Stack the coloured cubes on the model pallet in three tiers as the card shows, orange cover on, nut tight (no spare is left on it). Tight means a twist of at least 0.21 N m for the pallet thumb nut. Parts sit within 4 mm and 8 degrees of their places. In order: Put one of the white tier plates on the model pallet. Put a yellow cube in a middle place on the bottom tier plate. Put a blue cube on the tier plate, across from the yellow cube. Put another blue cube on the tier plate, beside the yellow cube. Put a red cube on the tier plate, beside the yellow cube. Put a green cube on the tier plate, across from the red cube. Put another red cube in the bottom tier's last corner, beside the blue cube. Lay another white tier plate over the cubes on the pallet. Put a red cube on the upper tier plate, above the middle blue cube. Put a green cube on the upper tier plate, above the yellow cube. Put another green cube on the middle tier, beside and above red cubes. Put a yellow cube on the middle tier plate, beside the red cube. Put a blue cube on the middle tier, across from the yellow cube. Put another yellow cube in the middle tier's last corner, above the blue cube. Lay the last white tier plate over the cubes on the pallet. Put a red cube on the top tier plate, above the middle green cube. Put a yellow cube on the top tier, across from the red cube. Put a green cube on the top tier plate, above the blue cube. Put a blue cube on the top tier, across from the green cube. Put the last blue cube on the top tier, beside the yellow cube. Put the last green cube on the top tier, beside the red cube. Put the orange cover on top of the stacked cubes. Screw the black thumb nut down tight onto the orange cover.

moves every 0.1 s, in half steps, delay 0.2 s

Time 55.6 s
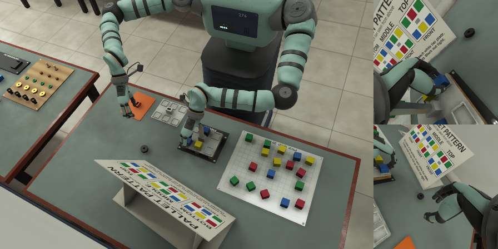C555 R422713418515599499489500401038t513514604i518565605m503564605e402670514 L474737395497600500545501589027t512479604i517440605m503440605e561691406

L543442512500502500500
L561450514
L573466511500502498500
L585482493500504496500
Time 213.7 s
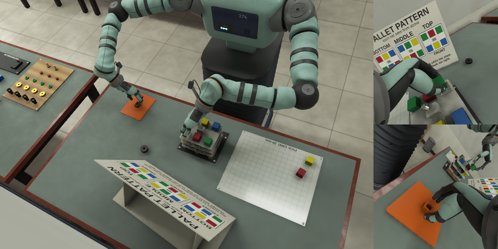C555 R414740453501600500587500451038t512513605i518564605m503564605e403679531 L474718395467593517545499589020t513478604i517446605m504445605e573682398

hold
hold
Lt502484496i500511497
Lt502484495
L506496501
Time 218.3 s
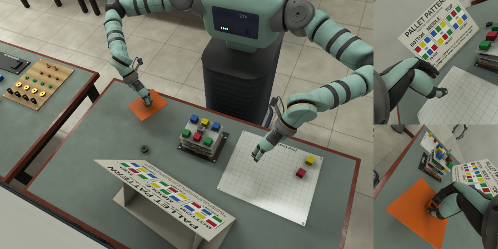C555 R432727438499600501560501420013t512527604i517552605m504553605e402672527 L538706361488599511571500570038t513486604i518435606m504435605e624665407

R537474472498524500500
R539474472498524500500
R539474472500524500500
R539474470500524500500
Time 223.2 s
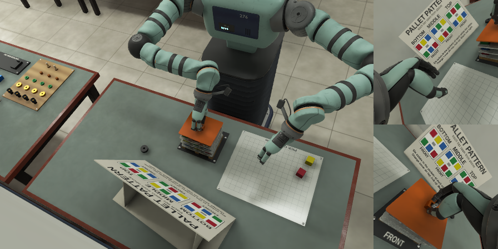C555 R488718398499600499452499413013t513526604i518552605m503553605e436670460 L541706359490599511572499569038t513486604i518435606m504435605e626665408

Rt501500500i501500500m500500501
Rt500499500i501501500m500501500
R500500504t500499500i500502500m500502500 L500496502
R500496504t500499499i500502500m500502499
Rt500498500i500503500m500503500
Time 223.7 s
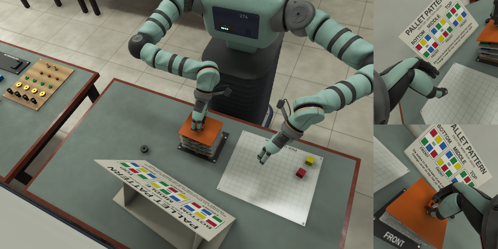C555 R488718398499600499452499413017t513524605i518553605m503554605e436670460 L541706359490599511572499569038t513486604i518435606m504435605e626665408

R500492504t500491500i500508500m500508500
R498488502t500486500i500513500m500513500
R492480499500496500500t500489500
R486472499500492500500
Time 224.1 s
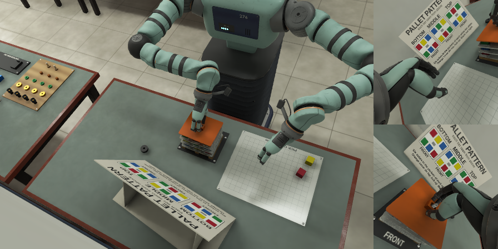C555 R488717398499600499452499413027t512519604i518559605m503560605e436669460 L541706359490599511572499569038t513486604i518435606m504435605e626665408

R472470495500482500500
R459474490500474500500
R451480487500472500500
R449486489500470500500
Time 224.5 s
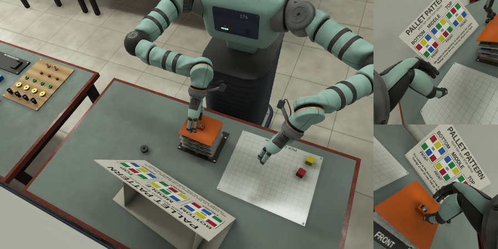C555 R483712396499600499461499408045t512511604i518568605m503568605e433668462 L541706359490599511572499569038t513486604i518435606m504435605e626665409

R449494491500470500500
R448504495500472500500
R448510497498472500500
R448514499498472500500
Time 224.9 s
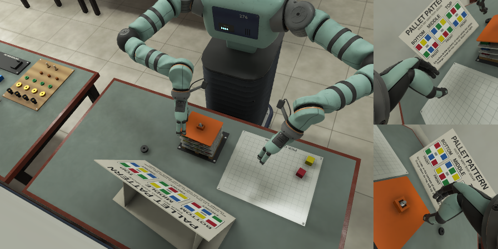C555 R472711393499600500483500401045t512510604i518568605m503568605e424670469 L541706359490599511572499569038t513486604i518435606m504435605e626665409

R450516501500472500500
R452518501500472500500
R456520502500472500500
R456522502500474500500
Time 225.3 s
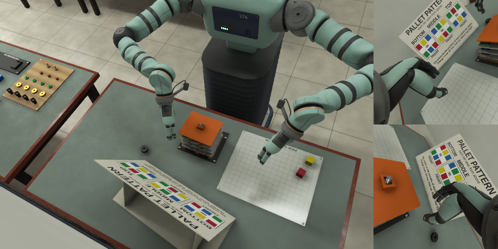C555 R461714393499600499505499400045t512510604i518568605m503568605e418674477 L541706359490599511572499569038t513486604i518435606m504435605e626665409

R458520502500474500500
R457520504500474500500
R459522504500474500500
R461522504500474500500
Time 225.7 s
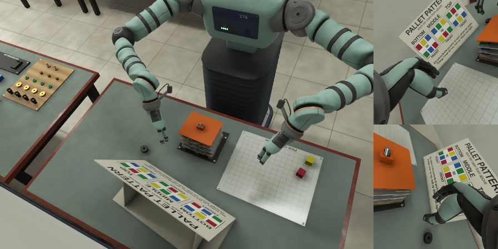C555 R451720392500600500525500403045t512510604i518568605m503568605e415677482 L541706359490599511572499569038t513486604i518435606m504435605e626665409

R461524504500474500500
R461524504500474502500
R461526504500474502500
R459528504500472500500
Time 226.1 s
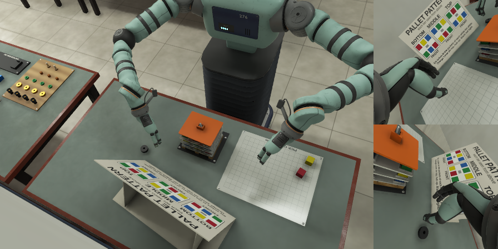C555 R442726393500600500544500410045t512510604i518568605m503568605e415681484 L541706359490599511572499569038t513486604i518435606m504435605e626665409

R457530504500472500500
R459532504500472502500
R465534505500472502500
R472532503500474502500
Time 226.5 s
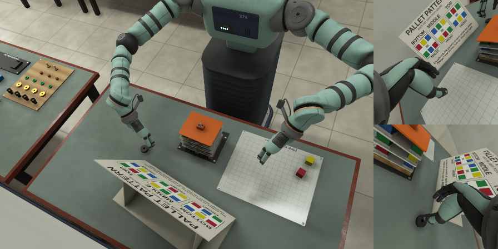C555 R433733393500600500562500422045t512510604i518568605m503568605e417685483 L541706359490599511572499569038t513486604i518435606m504435605e626665409

R482526502500482502500
R490522503500490500500
R496510504
hold
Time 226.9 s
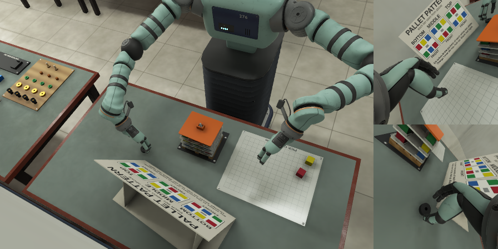C555 R427740393500600500575500434045t512510604i518568605m503568605e422688478 L541706359490599511572499569038t513486604i518435606m504435605e626665409

hold
R504510504t500506500i500494500m501495500
R504524504t500511500i500489500m501489500
R502524502t500506500i500497500m500499500
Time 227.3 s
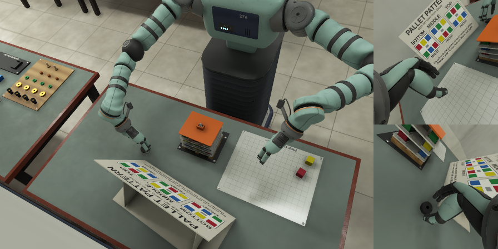C555 R427741393500600500575500434045t512511604i518568605m503568605e423689477 L541706359490599511572499569038t513486604i518435606m504435605e626665409

R502516502t502519496i499489498m500495499
R502504504500502502500t500502500i500497500m500497500
Rt500497500i500501500
R500498502500500500500m500496501
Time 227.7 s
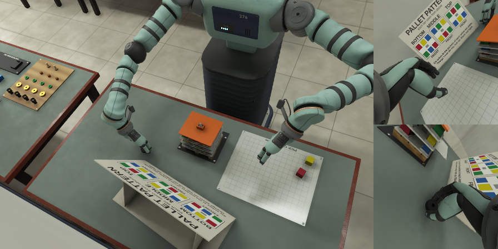C555 R427747393500600500575500434027t513521604i518560605m503562605e424691477 L541706359490599511572499569038t513486604i518435606m504435605e626665409

Rt501513497i500493498m500498499
Rt503530490i499481495m500493497
R502494504t504536484i499476492m500490495
R502492504t503527490i499481494m500491497
